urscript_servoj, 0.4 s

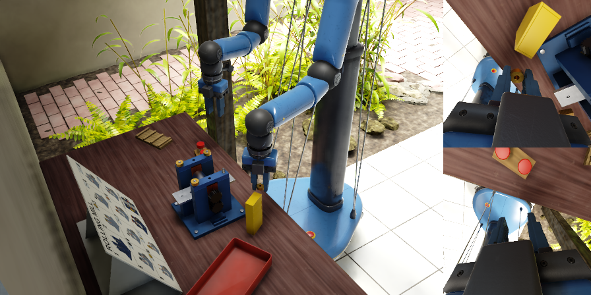R joints -30 6 100 0 -106 0, 418 -20 965, 0 0 -100, 50 -87 0, 35. L joints 19 9 87 0 -96 29, 469 349 912, 0 0 -100, 75 -67 0, 23. Torso joints 828. Base. Camera 987 1169 1778, -35 -72 -60, -87 48 -7
servoj([-0.5251, 0.1079, 1.7455, -0.0012, -1.8567, 0.0014]) # right
rq_move(161) # right
servoj([0.3296, 0.1527, 1.5251, 0.0004, -1.6794, 0.5131]) # left
rq_move(193) # left
set_torso([0.828])
set_base([0.000, 0.000, 0.0000])

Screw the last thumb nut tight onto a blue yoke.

servoj([0.2222, 0.1984, 1.6262, -0.0011, -1.8238, 0.8998]) # left
rq_move(208) # left
set_base([0.000, 0.000, 0.0001])
